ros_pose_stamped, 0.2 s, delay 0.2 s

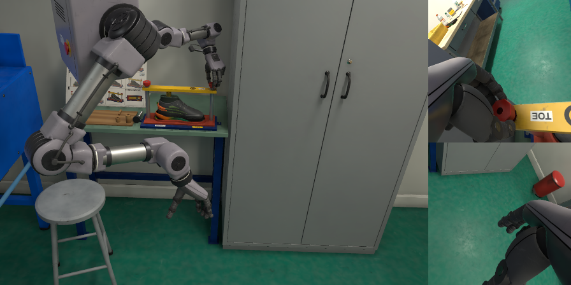R 143 -299 882, -28 -9 -96, 96 6 -29, 96, tips 15 -12 123, 26 105 124, 5 106 125, -16 106 122, -40 102 103. L 598 348 996, 0 0 -100, 0 100 0, 30, tips 17 -24 124, 22 -68 125, 5 -69 125, -12 -43 56, -28 -40 51. Base. Camera -268 -1127 1691, 44 74 -51, 87 -50 4
right_pose: {position: {x: 0.1429, y: -0.2986, z: 0.8824}, orientation: {x: -0.674, y: -0.724, z: 0.130, w: 0.074}}
right_gripper: {position: 0.0960}
right_thumb: {thumb_x: 0.0150, thumb_y: -0.0121, thumb_z: 0.1231}
right_index: {index_x: 0.0259, index_y: 0.1054, index_z: 0.1244}
right_middle: {middle_x: 0.0050, middle_y: 0.1063, middle_z: 0.1253}
right_ring: {ring_x: -0.0161, ring_y: 0.1062, ring_z: 0.1217}
right_little: {little_x: -0.0397, little_y: 0.1020, little_z: 0.1032}
left_pose: {position: {x: 0.5984, y: 0.3481, z: 0.9956}, orientation: {x: 0.001, y: 1.000, z: -0.002, w: 0.001}}
left_gripper: {position: 0.0300}
left_thumb: {thumb_x: 0.0173, thumb_y: -0.0237, thumb_z: 0.1238}
left_index: {index_x: 0.0224, index_y: -0.0685, index_z: 0.1249}
left_middle: {middle_x: 0.0050, middle_y: -0.0690, middle_z: 0.1247}
left_ring: {ring_x: -0.0118, ring_y: -0.0427, ring_z: 0.0558}
left_little: {little_x: -0.0278, little_y: -0.0402, little_z: 0.0505}
base: {forward: 0.0000, left: 0.0000, turn_left: 0.000}

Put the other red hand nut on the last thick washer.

right_pose: {position: {x: 0.1426, y: -0.2990, z: 0.8827}, orientation: {x: -0.674, y: -0.724, z: 0.130, w: 0.074}}
right_thumb: {thumb_x: 0.0150, thumb_y: -0.0120, thumb_z: 0.1231}
left_pose: {position: {x: 0.5984, y: 0.3470, z: 0.9952}, orientation: {x: -0.080, y: 0.997, z: -0.001, w: 0.001}}
left_gripper: {position: 0.0349}
left_thumb: {thumb_x: 0.0161, thumb_y: -0.0205, thumb_z: 0.1241}
left_index: {index_x: 0.0225, index_y: -0.0721, index_z: 0.1247}
left_middle: {middle_x: 0.0050, middle_y: -0.0729, middle_z: 0.1249}
left_ring: {ring_x: -0.0115, ring_y: -0.0419, ring_z: 0.0564}
left_little: {little_x: -0.0274, little_y: -0.0396, little_z: 0.0510}
base: {forward: 0.0000, left: -0.0002, turn_left: 0.000}
